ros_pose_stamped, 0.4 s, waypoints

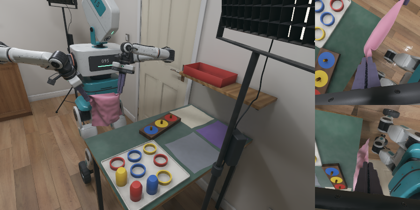R 332 -188 254, -14 42 -90, -99 -7 12, 2. L 326 13 254, 14 -26 -96, -76 -64 6, 3. Base. Camera 1251 -425 723, -69 55 -48, 59 80 8
right_pose: {position: {x: 0.3320, y: -0.1875, z: 0.2537}, orientation: {x: -0.702, y: 0.675, z: 0.201, w: 0.105}}
right_gripper: {position: 0.0018}
left_pose: {position: {x: 0.3262, y: 0.0126, z: 0.2544}, orientation: {x: 0.899, y: -0.412, z: 0.118, w: 0.089}}
left_gripper: {position: 0.0026}
base: {forward: 0.0000, left: 0.0000, turn_left: 0.000}

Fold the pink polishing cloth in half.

right_pose: {position: {x: 0.3147, y: -0.1926, z: 0.2222}, orientation: {x: -0.702, y: 0.675, z: 0.201, w: 0.105}}
right_gripper: {position: 0.0012}
left_pose: {position: {x: 0.3088, y: 0.0099, z: 0.2219}, orientation: {x: 0.897, y: -0.416, z: 0.119, w: 0.090}}
left_gripper: {position: 0.0050}
